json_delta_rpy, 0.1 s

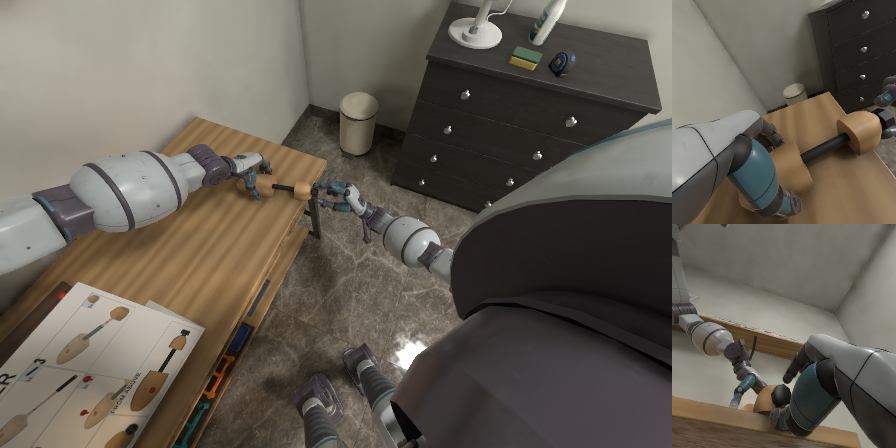R 576 -234 23, 65 76 1, 15 -14 98, 29, tips 21 24 153, 22 92 155, 9 55 93. L 708 -84 25, -9 -9 -99, -75 66 1, 75, tips 21 -11 153, 30 -105 155, 6 -107 155. Base. Camera 127 -32 749, 39 -23 -89, -51 -86 0

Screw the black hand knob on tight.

{"right": {"position": {"x": 1.0, "y": -0.9, "z": 0.1}, "rotation": {"roll": -3.4, "pitch": -3.8, "yaw": -0.4}, "grip": 0.23}, "left": {"grip": 0.51}}
